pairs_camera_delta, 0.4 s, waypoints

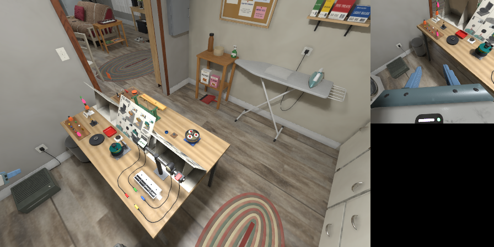R -813 230 715, -17 -9 98, 97 -17 15, 52. Base. Camera 1811, -1 -69 -72

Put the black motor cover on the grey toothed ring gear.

position x=+1 y=+0 z=+1 rotation rx=-0.1 ry=+0.0 rz=+0.0 | base forward=+57 left=-6 turn_left=-11.8
